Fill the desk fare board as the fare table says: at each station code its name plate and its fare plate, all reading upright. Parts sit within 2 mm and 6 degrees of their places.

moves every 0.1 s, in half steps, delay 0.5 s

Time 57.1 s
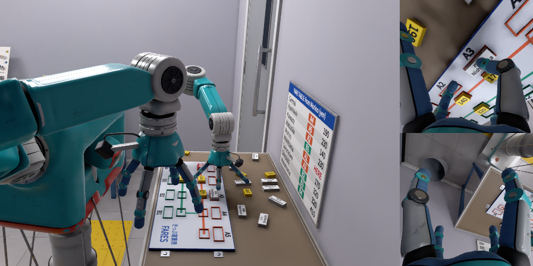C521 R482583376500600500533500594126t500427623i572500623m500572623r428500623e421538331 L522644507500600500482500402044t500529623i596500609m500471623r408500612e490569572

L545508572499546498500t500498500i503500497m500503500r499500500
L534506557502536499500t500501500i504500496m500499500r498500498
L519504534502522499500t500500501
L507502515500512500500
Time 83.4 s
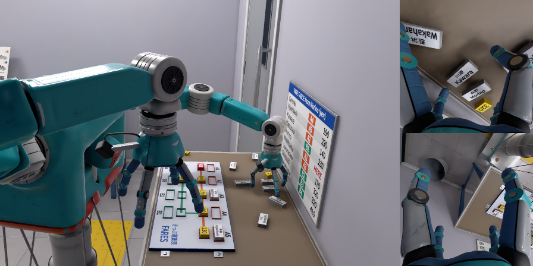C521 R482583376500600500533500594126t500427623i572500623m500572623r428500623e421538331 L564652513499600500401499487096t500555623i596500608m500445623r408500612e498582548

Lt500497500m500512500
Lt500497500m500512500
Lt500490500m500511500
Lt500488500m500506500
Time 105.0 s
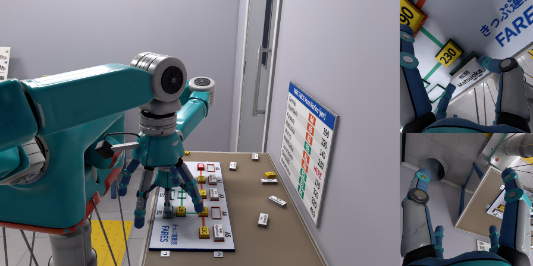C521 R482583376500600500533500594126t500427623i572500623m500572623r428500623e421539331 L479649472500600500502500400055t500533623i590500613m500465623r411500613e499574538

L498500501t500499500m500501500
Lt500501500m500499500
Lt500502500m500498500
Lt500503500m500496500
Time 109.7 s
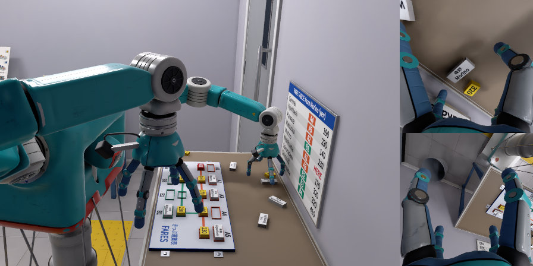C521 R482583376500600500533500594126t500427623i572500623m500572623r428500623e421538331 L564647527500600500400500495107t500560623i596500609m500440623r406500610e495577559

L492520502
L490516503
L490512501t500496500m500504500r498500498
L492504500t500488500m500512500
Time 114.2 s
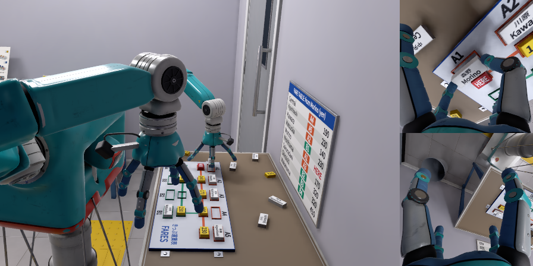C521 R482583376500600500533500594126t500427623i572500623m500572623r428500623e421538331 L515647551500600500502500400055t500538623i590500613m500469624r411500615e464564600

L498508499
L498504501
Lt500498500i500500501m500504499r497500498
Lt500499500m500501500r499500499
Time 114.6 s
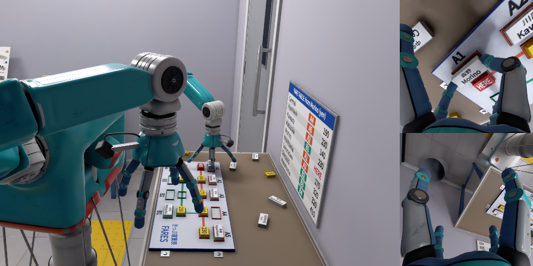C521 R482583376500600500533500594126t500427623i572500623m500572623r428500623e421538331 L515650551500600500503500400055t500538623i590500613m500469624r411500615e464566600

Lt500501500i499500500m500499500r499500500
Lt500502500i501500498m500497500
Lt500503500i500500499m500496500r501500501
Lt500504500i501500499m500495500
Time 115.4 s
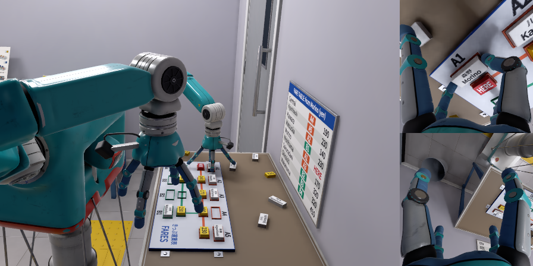C521 R482583376500600500533500594126t500427623i572500623m500572623r428500623e421538331 L515651551500600500503500400060t500540623i589500615m500467624r411500615e465566600

Li503500497m500499500r497500497
L496494499r497500497
L496488501i504500497r497500497
L495478504500498500500i503500497
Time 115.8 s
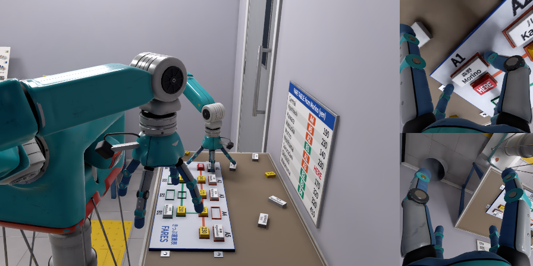C521 R482583376500600500533500594126t500427623i572500623m500572623r428500623e421538331 L515651551500600500503500400074t500544623i591500613m500457624r408500612e465566600

L492470507500492500500t500496500i506500495m500504500
L481470520500480500500t500488500m500512500r497500497
L470476538500466500500t500497499i503500497m500504499r498500498
L455486558500450500500t500498499i502500498m500503499r497500497
L445496573500436500500t500498499m500503499
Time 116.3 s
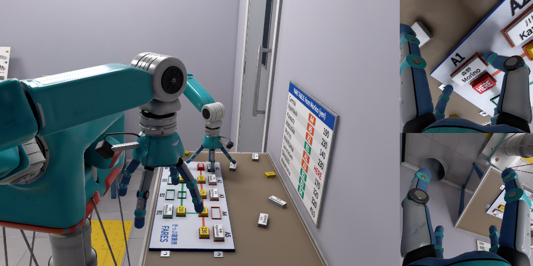C521 R482583376500600500533500594126t500427623i572500623m500572623r428500623e421538331 L515649551500600500503500400074t500544623i591500613m500457624r407500611e464565600

L439500581500428500500t500495500i499500501m500505499r498500498
L437500584500426500500t500498500i501500499m500503500r496500497
L439502581500428500500
L442506578500432500500t500499500i499500501m500503500r497500498
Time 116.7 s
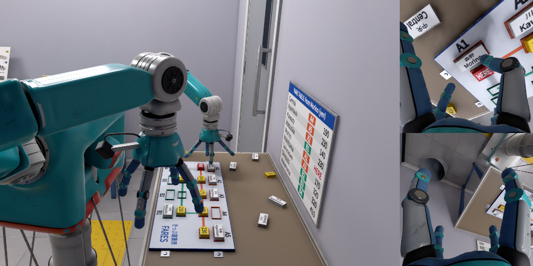C521 R482583376499600500533500594126t500427623i572500623m500572623r428500623e421538331 L511644557500600500522500402060t500537623i595500610m500463623r407500612e455562605

L449508568500442500500t500499500i501500500m500501500r497500497
L461508551500454500500t500498500i498500502m500503500r499500499
L476506532500472500500i500500499m500500501r498500498
L486502517500486500500i499500500m500503500r501500500
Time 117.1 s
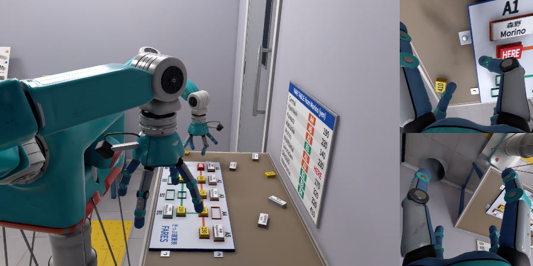C521 R482583376499600500533500594126t500427623i572500623m500572623r428500623e421538331 L499644574500600500569500427054t500534623i595500609m500467623r407500612e437557610

Li502500498m500499500r499500499
Li502500498
Li502500498m500499500
Li502500498
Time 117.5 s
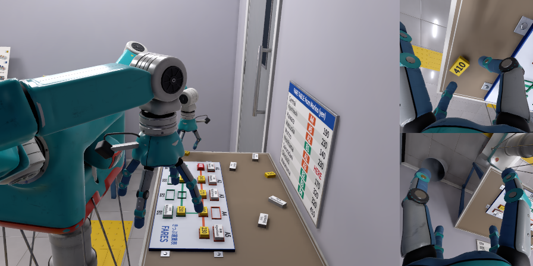C521 R482583376500600500533500594126t500427623i572500623m500572623r428500623e421538331 L489646587500600500592500460051t500533623i595500610m500469623r405500609e427554611

L498502501i502500498
L498512501i502500498
L496524501500498500500
L496526501i502500498
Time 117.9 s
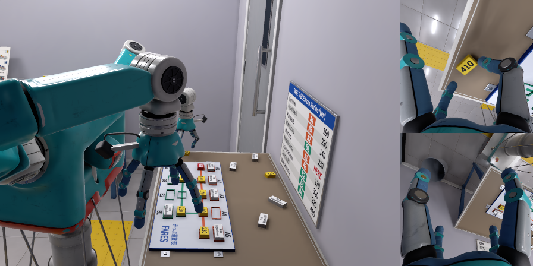C521 R482583376500600500533500594126t500427623i572500623m500572623r428500623e421538331 L489646588500600500593500463051t500532623i592500612m500468623r404500608e426554610

L496524501
L498518501
L497512503t500497500i506500495m500504500
L497506503t500489500m500512500
hold
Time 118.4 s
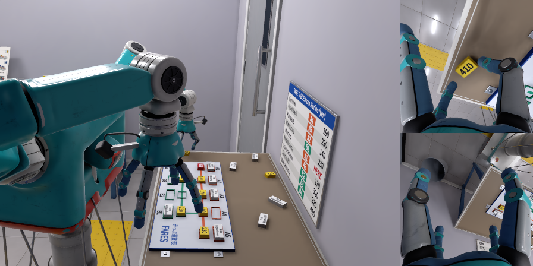C521 R482583376500600500533500594126t500427623i572500623m500572623r428500623e421538331 L489650588500600500593500464051t500532623i591500613m500468623r404500608e428555611

Lt500490500i503500497m500507500
L498498499t500499500i501500499m500504499r502500502
Li499500501r504500503
L498498501i499500501m500504498r505500504
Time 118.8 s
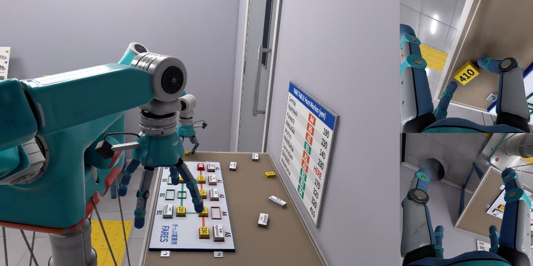C521 R482583376500600500533500594126t500427623i572500623m500572623r428500623e421538331 L489654589500600500593500464047t500531623i592500612m500470623r404500608e430556611

L498492501t500497499m500505498
L498482501t500496499m500504499r503500502
L496470499500502500500
L494460493500508500500
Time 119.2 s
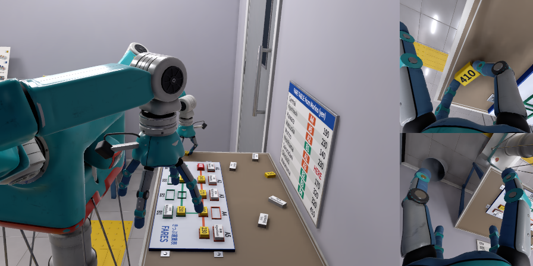C521 R482583376500600500533500594126t500427623i572500623m500572623r428500623e421538331 L489654588500600500593500464034t500523623i594500610m500477624r404500609e430556611

L496462478500520500500
L497470461500534500500
L497482442500552500500
L497492428500566500500
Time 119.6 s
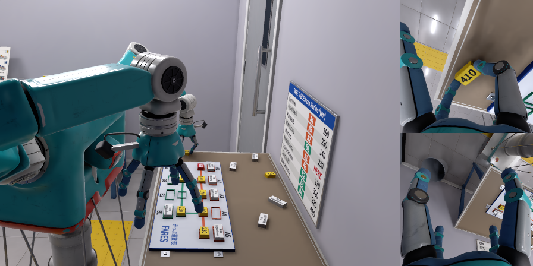C521 R482583376500600500533500594126t500427623i572500623m500572623r428500623e421538331 L489651588500600500593500464033t500524623i594500611m500477623r409500613e428555611

L496498418500572500500
L495500416500574500500
L495502416500574500500e588524486
L497506420500572500500
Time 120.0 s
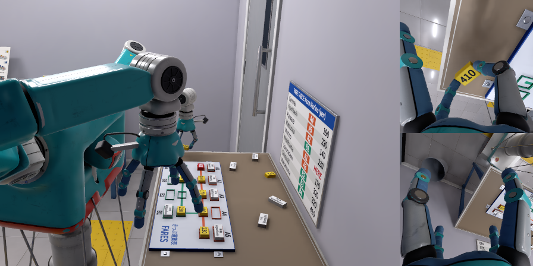C521 R482583376500600500533500594126t500427623i572500623m500572623r428500623e421538331 L489644582500600500584500446033t500523623i594500611m500477623r410500613e428554610

L498506432500562500500
L495510447500546500500
L495506470499528498500
L496502487500512500500
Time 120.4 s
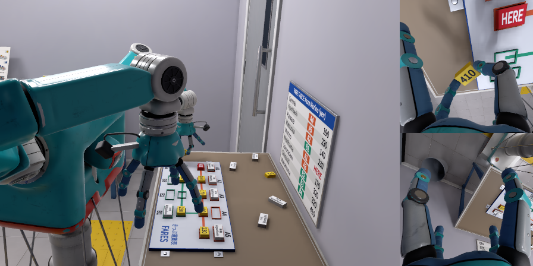C521 R482583376500600500533500594126t500427623i572500623m500572623r428500623e421538331 L488644564500600500544500410033t500523623i594500611m500477623r410500613e439557610

L496500495500504500500
L498500499
hold
hold
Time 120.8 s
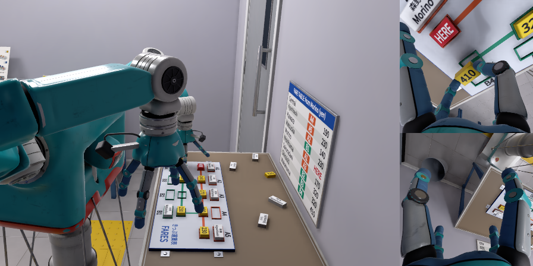C521 R482583376500600500533500594126t500427623i572500623m500572623r428500623e421538331 L488646551500600500504500400033t500523623i594500611m500477623r410500613e449560607

L496498501500500500500
hold
L499504502
L499512502
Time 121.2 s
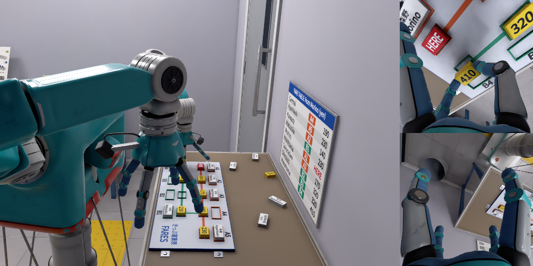C521 R482583376500600500533500594126t500427623i572500623m500572623r428500623e421538331 L488646550500600500501500400033t500523623i594500611m500477623r410500613e450561607

L497516503500498500500
L497514503
L498512501
L498510501
L498506501
L496502501
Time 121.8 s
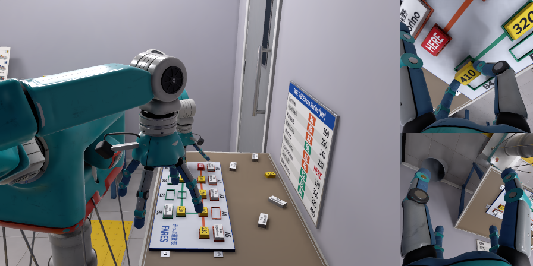C521 R482583376500600500533500594126t500427623i572500623m500572623r428500623e421538331 L488648550500600500501500400033t500523623i594500611m500477623r410500613e450562607

L496500501t500499499m500502499
Lt500499500m500499500
Lt500501500m500498500
Lt500503500m500497500
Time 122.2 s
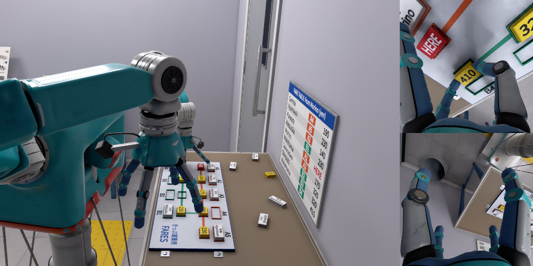C521 R482583376500600500533500594126t500427623i572500623m500572623r428500623e421538331 L488651550500600500502500400033t500523623i594500611m500477623r410500613e451563606

Lt500504500m500496500
Lt500504500i501500499m500495500r498500499
Li502500498m500497500r496500497
Lr495500497
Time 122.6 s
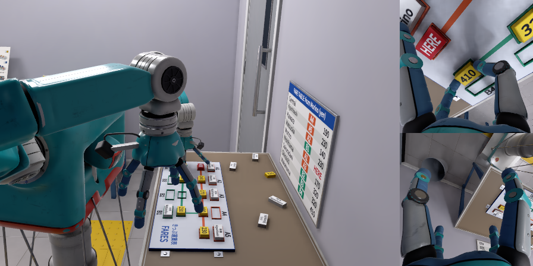C521 R482583376500600500533500594126t500427623i572500623m500572623r428500623e421538331 L488651550500600500502500400034t500524623i594500611m500476624r410500613e451563606

L498496501i503500497r496500497
L498492501
L498484501r499500499
L501476502500498500500
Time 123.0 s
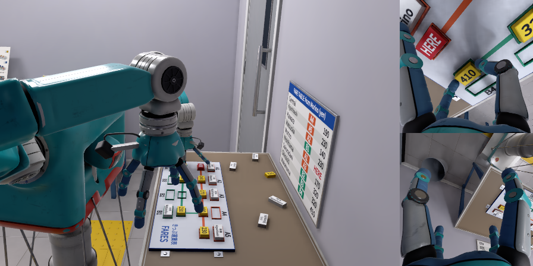C521 R482583376500600500533500594126t500427623i572500623m500572623r428500623e421538331 L488651550500600500502500400043t500528623i593500611m500472624r409500612e451563606

L515472508500490500500t500508500m500492500
L535474519500478500500t500515500m500485500
L559482530500466500500
L581492538500454500500
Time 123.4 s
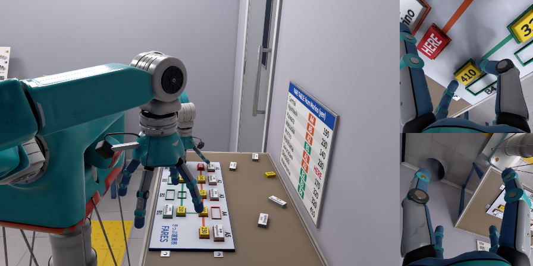C521 R482583376500600500533500594126t500427623i572500623m500572623r428500623e421538331 L488650550500600500502500400044t500529623i593500611m500471624r404500609e451562607

L595496544500446500500
L602498549499442498500e566520470
L602498549499440498500e571518464
L604496548499440498500
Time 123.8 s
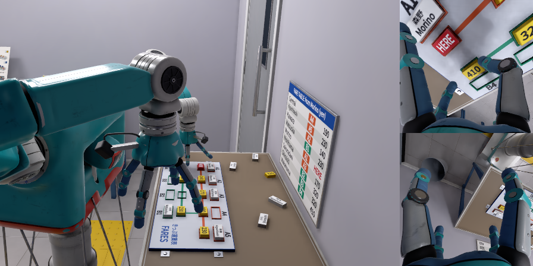C521 R482583376500600500533500594126t500427623i572500623m500572623r428500623e421538331 L494645553500600500513500401063t500539623i593500611m500462624r404500609e451561606

L605498550500440500500
L603498550500440500500
L598500548501444498500
L590500544501448498500
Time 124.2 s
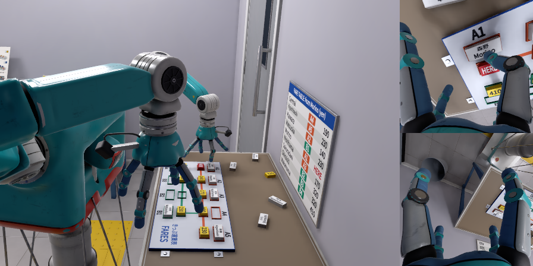C521 R482583376500600500533500594126t500427623i572500623m500572623r428500623e421538331 L516645562500600500551500414074t500543623i593500611m500457624r404500609e459563603

L581502538500452500500
L564506533500458500500
L547506525502468499500
L524504516501480498500
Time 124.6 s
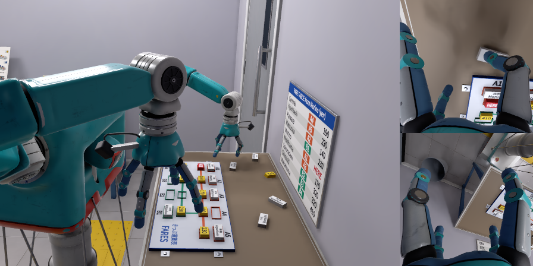C521 R482583376500600500533500594126t500427623i572500623m500572623r428500623e421538331 L539645573499600500584501445074t500543623i593500611m500457624r404500609e471568595

L504500505501490498500
L494498502
hold
hold
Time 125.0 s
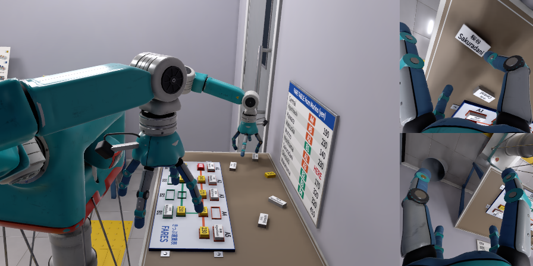C521 R482583376500600500533500594126t500427623i572500623m500572623r428500623e421538331 L557646580499600500597501476074t500543623i593500611m500457624r404500609e483575583

L489496499500500500500
L489496499
hold
L489500497
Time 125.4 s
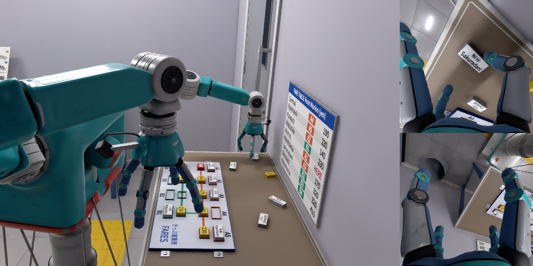C521 R482583376500600500533500594126t500427623i572500623m500572623r428500623e421538331 L560647582499600500599501483074t500543623i593500611m500457624r404500609e485576580

L489510497
L489520497
L489524497
L489520497
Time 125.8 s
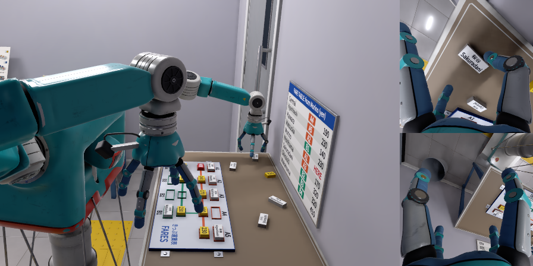C521 R482583376500600500533500594126t500427623i572500623m500572623r428500623e421538331 L560647582499600500599501483074t500543623i593500611m500457624r404500609e485576580

L487514498
L487510498t500495500m500505500
Lt500488500m500512500
L486498496t500488500m500512500
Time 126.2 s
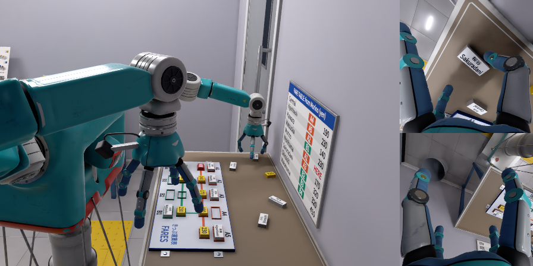C521 R482583376500600500533500594126t500427623i572500623m500572623r428500623e421538331 L560650582499600500598501483074t500543623i593500611m500457624r404500609e486579579

Lt500488500m500513500
Lt500487500m500513500
Lt500487500m500513500
Lt500487499m500514499
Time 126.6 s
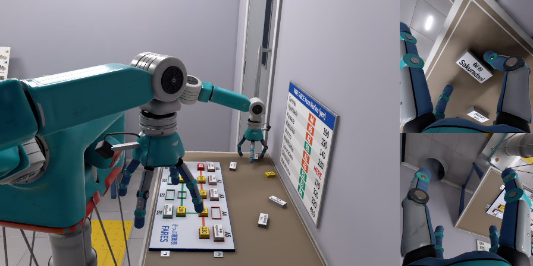C521 R482583376500600500533500594126t500427623i572500623m500572623r428500623e421538331 L561654582499600500599501483069t500541623i593500611m500459624r404500609e486581578

Lt500496499m500505498
Lt500497499i502500499m500505498r502500502
Lt500497499i501500499m500504498r504500503
L487494498r505500504
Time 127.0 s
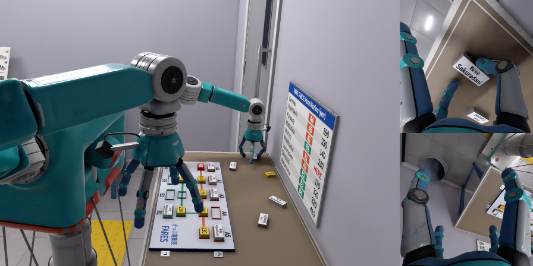C521 R482583376500600500533500594126t500427623i572500623m500572623r428500623e421538331 L560654582499600500599501483038t500525624i593500611m500474624r404500609e486581578

L487486498i499500501
L486478496i497500502
L486466494m500503499
L482458489i498500501r501500501
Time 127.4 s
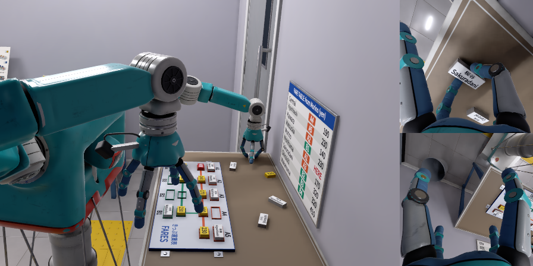C521 R482583376500600500533500594126t500427623i572500623m500572623r428500623e421538331 L560654582499600500599501483022t500517623i594500611m500482623r405500609e486581578

L470458476500498500500i499500501
L454468459500496500500
L439482443502496499500
L429492430499496498500
